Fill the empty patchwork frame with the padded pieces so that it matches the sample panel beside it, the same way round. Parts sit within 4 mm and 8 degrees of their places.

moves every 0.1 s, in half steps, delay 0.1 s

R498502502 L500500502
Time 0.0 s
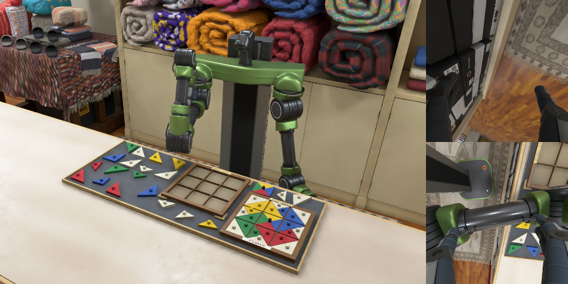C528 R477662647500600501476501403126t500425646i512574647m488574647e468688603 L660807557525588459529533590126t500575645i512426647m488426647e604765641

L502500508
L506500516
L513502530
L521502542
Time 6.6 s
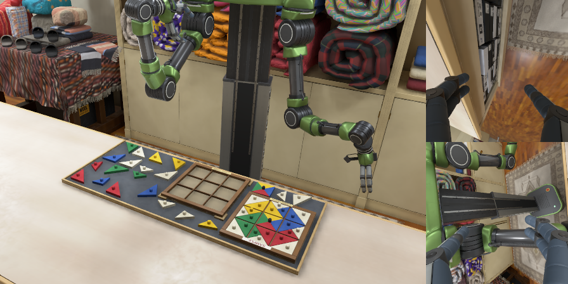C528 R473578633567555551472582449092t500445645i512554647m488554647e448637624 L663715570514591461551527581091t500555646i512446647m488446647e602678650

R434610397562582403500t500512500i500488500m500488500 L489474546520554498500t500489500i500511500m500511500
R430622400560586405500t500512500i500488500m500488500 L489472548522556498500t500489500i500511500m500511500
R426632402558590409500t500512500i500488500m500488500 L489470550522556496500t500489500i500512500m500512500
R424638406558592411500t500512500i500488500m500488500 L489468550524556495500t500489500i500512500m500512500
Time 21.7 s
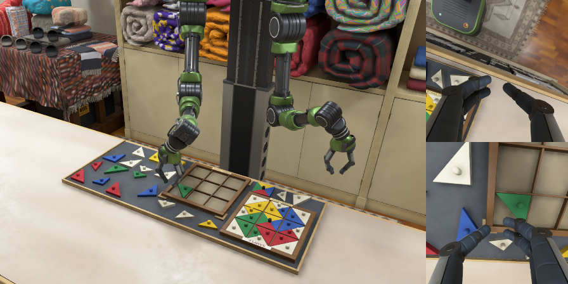C528 R460707556502600499594498466020t500481645i512519647m488517647e478650638 L623691558500600500598500480020t500519646i512482646m488482646e578670636

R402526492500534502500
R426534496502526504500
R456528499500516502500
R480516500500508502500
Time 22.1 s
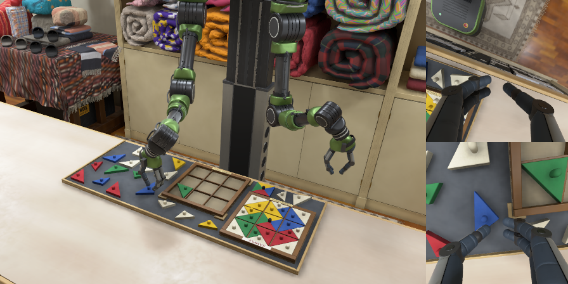C528 R444711555500600500586500449020t500481645i512518647m488517647e470644631 L623691558500600500598500480020t500519646i512482646m488482646e578670636

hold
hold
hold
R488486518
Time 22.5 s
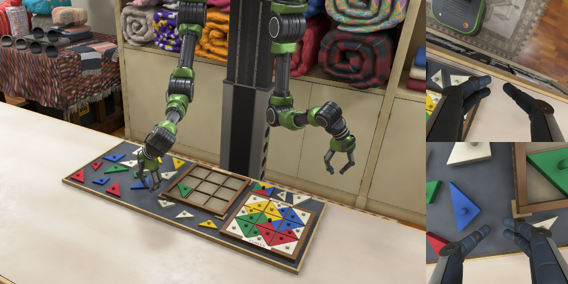C528 R443712554500600500585500447020t500481645i512518647m488517647e469642630 L623691558500600500598500480020t500519646i512482646m488482646e578670636

R479474532
R465476553
R461488561
R461510561
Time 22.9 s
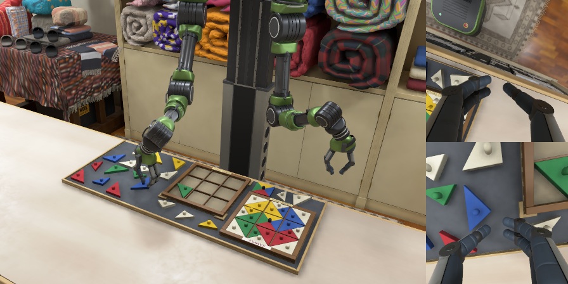C528 R439709560500600500585500447020t500481645i512518647m488517647e468646635 L623691557500600500598500480020t500519646i512482646m488482646e578670636

R467524551
R479524532
hold
hold
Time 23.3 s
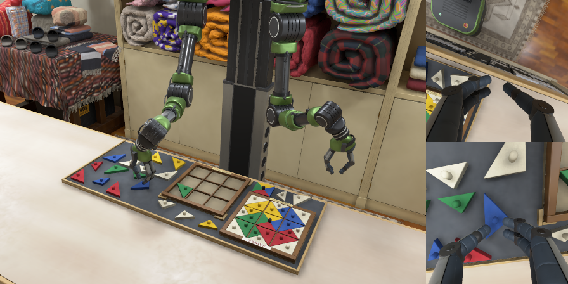C528 R434711567500600500585500447020t500481645i512518647m488517647e467652642 L623690558500600500598500480020t500519646i512482646m488482646e578670636

R500502502
hold
hold
R498518502t500505500i500494500m500495500
R498532502
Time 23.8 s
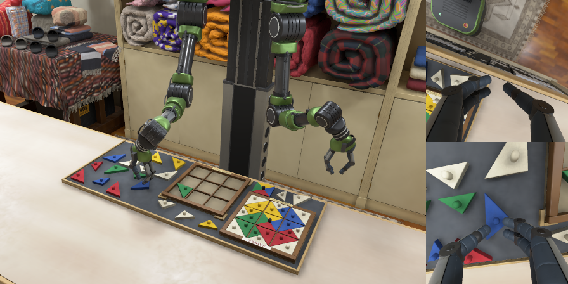C528 R434712567500600500585500447020t500481645i512518647m488517647e467653643 L623691558500600500598500480020t500519646i512482646m488482646e578670636

R498532502t500505500i500494500m500495500
Rt500505500i500494500m500495500
Rt500505500i500494500m500495500
Rt500499500i500499500m500495500
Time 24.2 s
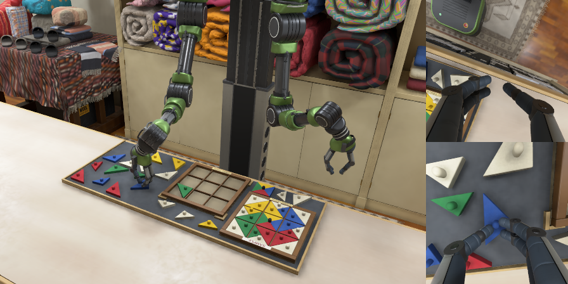C528 R434716567500600500585500447008t500486646i512511647m488511647e466652642 L623691558500600500598500480020t500519646i512482646m488482646e578670636

Rt500499500m500495500
Rt500502499i500497499m500499500
Rt500506498i500495498m500498498
R500502502500502498500t500507497i500494498m500498498
R500484500494508490500t500506498
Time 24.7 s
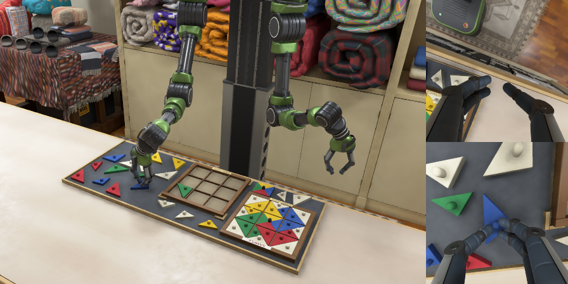C528 R434716567500600500585500447005t500487646i512511647m488507646e466652642 L623691558500600500598500480020t500519646i512482646m488482646e578670636

R502462498486516480500
R508444490475530469500
R520440484467542463500i500493498
R539450475459556461500
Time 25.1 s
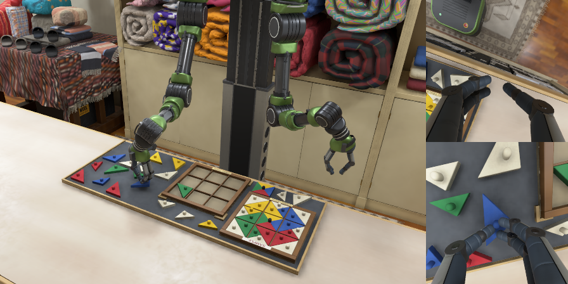C528 R435711566509599493580489441003t500488645i512511647m488505645e465653644 L623691557500600500598500480020t500519646i512482646m488482646e578670636

R557466473455570463500
R581484474455584469500
R600496478461594477500
R618502487472598481500
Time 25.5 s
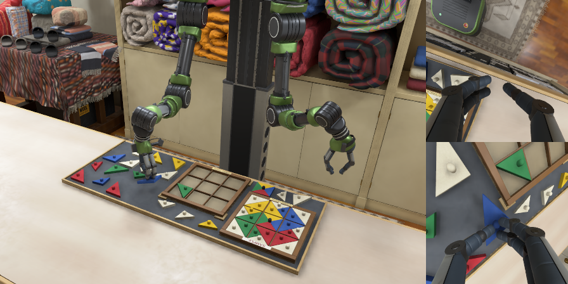C528 R443704560520590462547457423003t500488645i512511648m488505645e464657650 L623690558500600500598500480020t500519646i512482646m488482646e578670636

R630500495480598484500
R640500503490596484500
R646498509500594484500
R648498517510592482500
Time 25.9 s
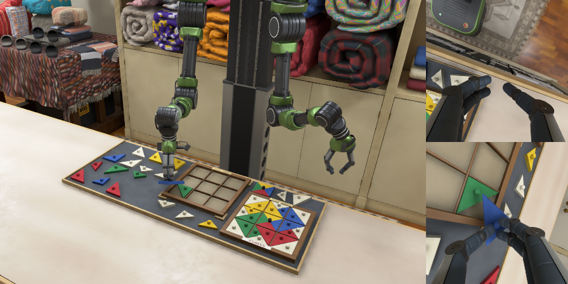C528 R464703558500583444495444417003t500488645i512511648m488505645e473663659 L623690558500600500598500480020t500519646i512482646m488482646e578670636

R647498523519590478500
R643500531529588473500
R637504539539586465500
R625508543545578459500
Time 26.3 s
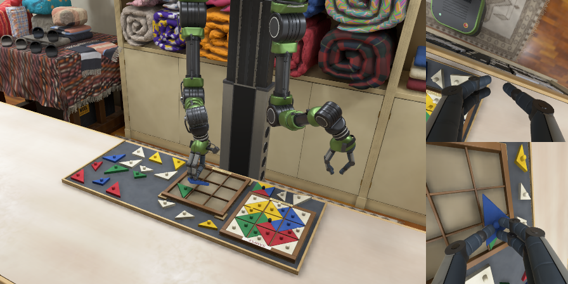C528 R489703561482588457447454428003t500488645i512511648m488505645e482662657 L623691558500600500598500480020t500519646i512482646m488482646e578670636

R613510545547568453500
R595514542543556451500
R579520540539546451500
R559524533531536455500
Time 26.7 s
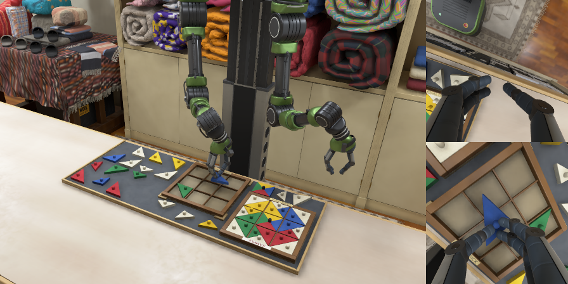C528 R510705569493599487414488451003t500488645i512511648m488505645e485659652 L623691558500600500598500480020t500519646i512482646m488482646e578670636

R541526525523526461500
R522520515513516476500
hold
R502504502502502496500
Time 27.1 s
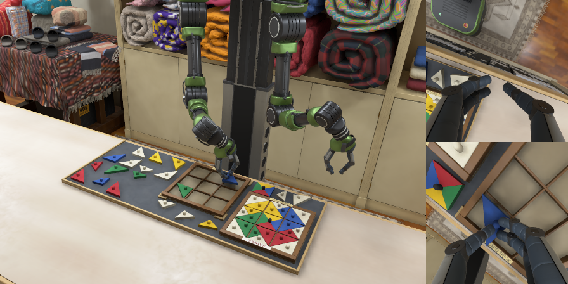C528 R519708574515599502407515467003t500488645i512511648m488505645e483659652 L623691558500600500598500480020t500519646i512482646m488482646e578670636

R500500502500500498500t500504499i500492497
hold
R498500502
R496506500500498498500
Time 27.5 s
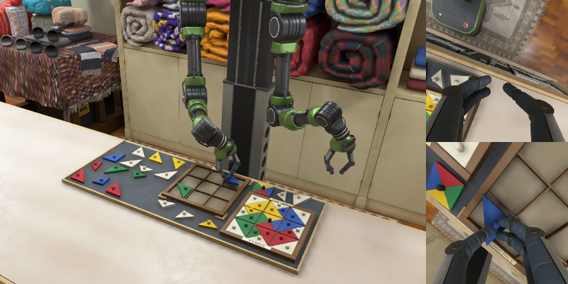C528 R520709574517599503407517468003t500488645i512511647m488505645e483659652 L623691558500600500598500480020t500519646i512482646m488482646e578670636

R494514498500494496500
R492518498500492496500
R488518496
R488514498498496504500
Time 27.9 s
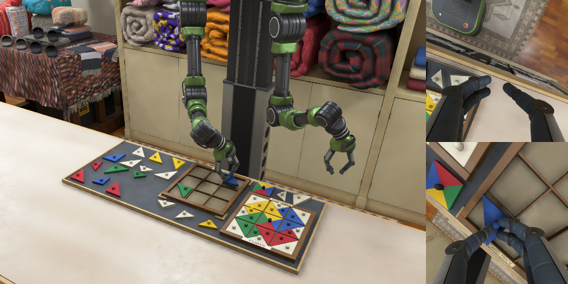C528 R519710573518598504408519466003t500488646i512511647m488505645e483659651 L623691558500600500598500480020t500519646i512482646m488482646e578670636

R494514500494498516500
R504514504491498528500
R512518508489500536500
R512514506491500532500
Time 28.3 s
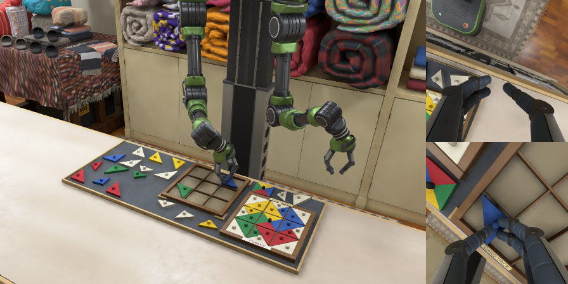C528 R518712573512599502408511463004t500487646i512509647m488505645e484658651 L623690558500600500598500480020t500519646i512482646m488482646e578670636

R508510504i500495498m500500501
R504504502496500508500
Ri500493497
hold
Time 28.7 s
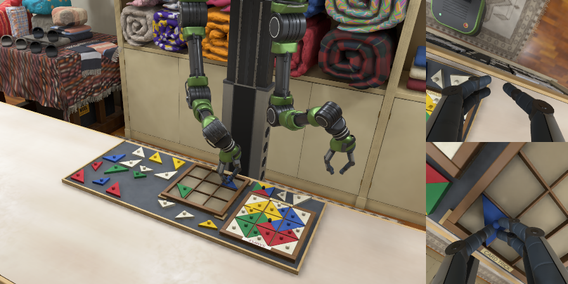C528 R520714573497600498407497463003t500488646i512511647m488505646e487659653 L623691558500600500598500480020t500519646i512482646m488482646e578670636

Rm500500499
Rt500503499i500494498
Rt500501500i500498499m500501500
R498506502t500499500i500501500
Rt500497500i500502500m500503501
R500502502t500496500i500503500m500504501
R502486502t500494501i500505500m500505501
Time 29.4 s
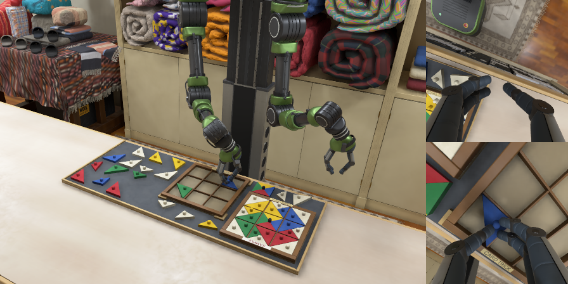C528 R520714573497600497407496463006t500487645i512512647m488507646e487659653 L623691558500600500598500480020t500519646i512482646m488482646e578670636

R512470500502502500500t500491501i500508500m500509501
R538458495t500494500i500505499m500508500
R568460488502502498500t500499500i500502499m500506500
R598472482502502498500
